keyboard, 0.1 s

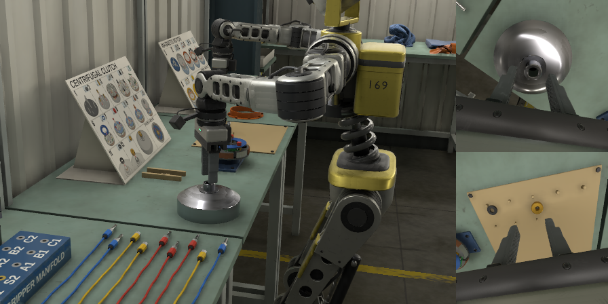R -10 422 1927, 0 100 0, 18 0 98, 40. L -30 471 1290, 0 100 0, -30 0 95, 46. Base. Camera 560, 1 31 95, 100 -3 0

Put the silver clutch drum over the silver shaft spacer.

L> f5 w1
